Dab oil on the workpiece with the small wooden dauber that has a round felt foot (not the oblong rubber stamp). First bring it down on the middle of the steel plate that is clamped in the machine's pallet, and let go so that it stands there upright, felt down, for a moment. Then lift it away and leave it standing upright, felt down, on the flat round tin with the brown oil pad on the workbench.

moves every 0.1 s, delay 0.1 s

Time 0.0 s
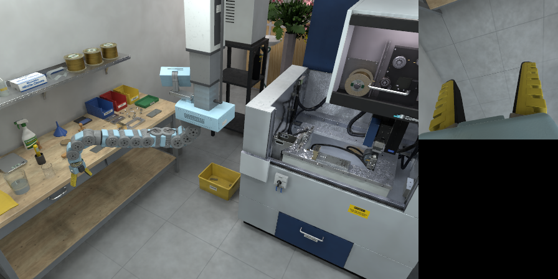C534 R302813594500600500554500584092e355748616

hold
B502500501
B506500502
B513500503
B520500505
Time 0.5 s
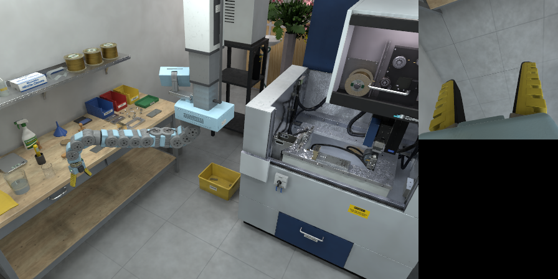C534 R301813594500600500553500585092e354748616

B526500507
B531500509
B537499511
B543498513
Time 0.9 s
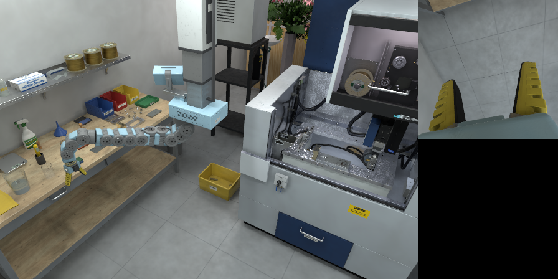C534 R292813596500600500551500586092e345748619

B548499514
B552498514
B556496516
B560496517
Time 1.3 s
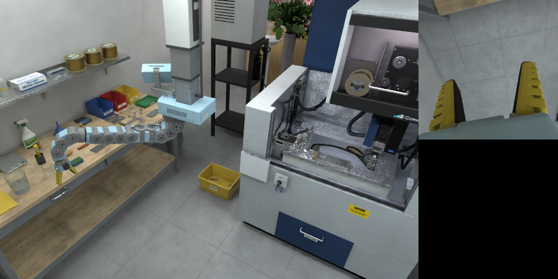C534 R273813601500600500547500588092e324748626

B563496518
B565494519
B567492519
B569491519
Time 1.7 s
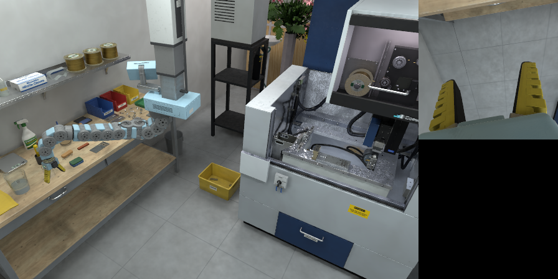C534 R254813604500600500542500591092e307748631

B570490520
B570490520
B569489520
B568487520
